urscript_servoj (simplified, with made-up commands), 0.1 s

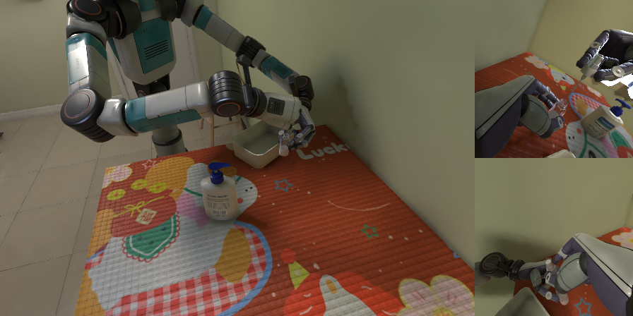R joints 60 42 -50 85 93 -49 30, 633 -100 978, -14 77 -62, 98 17 -1, 0, tips 15 34 121, 15 64 122, 7 32 70, -8 28 65, -17 31 57. L joints 58 16 -60 56 116 -40 5, 632 -95 872, -34 -86 -39, -94 34 6, 21, tips 15 -29 121, 23 -65 123, 6 -66 122, -8 -29 64, -17 -31 56. Torso joints 378. Camera 834 -674 1319, -42 64 -64, 86 51 -6
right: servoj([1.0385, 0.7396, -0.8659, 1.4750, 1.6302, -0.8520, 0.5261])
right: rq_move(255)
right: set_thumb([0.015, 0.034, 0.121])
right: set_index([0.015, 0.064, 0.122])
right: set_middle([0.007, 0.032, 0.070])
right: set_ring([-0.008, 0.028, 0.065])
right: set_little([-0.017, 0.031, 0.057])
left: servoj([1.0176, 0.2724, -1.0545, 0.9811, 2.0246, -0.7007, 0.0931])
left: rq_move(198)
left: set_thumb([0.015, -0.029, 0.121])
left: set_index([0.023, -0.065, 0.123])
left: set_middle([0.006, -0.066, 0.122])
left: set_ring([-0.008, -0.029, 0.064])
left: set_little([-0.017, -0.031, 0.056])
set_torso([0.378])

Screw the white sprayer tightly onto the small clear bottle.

right: servoj([1.0026, 0.7425, -0.8445, 1.4804, 1.6543, -0.8195, 0.4879])
right: rq_move(254)
right: set_thumb([0.016, 0.046, 0.117])
right: set_index([0.017, 0.052, 0.120])
right: set_ring([-0.009, 0.029, 0.064])
right: set_little([-0.016, 0.031, 0.058])
left: rq_move(239)
left: set_thumb([0.019, -0.055, 0.110])
left: set_index([0.021, -0.050, 0.118])
left: set_middle([0.005, -0.053, 0.117])
left: set_ring([-0.008, -0.029, 0.063])
left: set_little([-0.016, -0.031, 0.057])
